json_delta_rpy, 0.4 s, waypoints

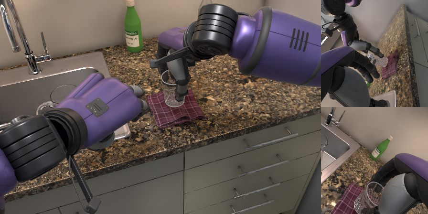R 869 24 109, 16 1 -99, 98 9 16, 63, tips 27 29 218, 42 118 220, 11 119 219, -17 75 98, -39 73 89. L 712 214 123, 57 1 -82, -48 81 -33, 73, tips 26 -32 217, 42 -131 219, 11 -132 219, -18 -70 115, -38 -68 104. Camera 113 202 713, 73 -13 -67, -21 -98 -4

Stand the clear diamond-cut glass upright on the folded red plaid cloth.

{"right": {"position": {"x": -0.9, "y": 0.1, "z": -18.4}, "grip": 0.29, "thumb": {"thumb_x": 1.9, "thumb_y": 21.2, "thumb_z": -3.1}, "index": {"index_x": -1.1, "index_y": -11.5, "index_z": -3.2}, "middle": {"middle_x": -1.0, "middle_y": -8.0, "middle_z": -2.0}, "ring": {"ring_x": -0.2, "ring_y": 0.4, "ring_z": -0.1}, "little": {"little_x": 1.0, "little_y": -0.7, "little_z": 0.0}}, "left": {"position": {"x": 0.0, "y": -0.1, "z": 0.1}, "thumb": {"thumb_x": 0.1, "thumb_y": 0.1, "thumb_z": 0.0}, "index": {"index_x": -0.2, "index_y": 0.0, "index_z": -0.1}, "middle": {"middle_x": 0.0, "middle_y": -0.1, "middle_z": 0.0}, "ring": {"ring_x": -0.1, "ring_y": 0.0, "ring_z": 0.1}, "little": {"little_x": 0.6, "little_y": 0.5, "little_z": -0.3}}}
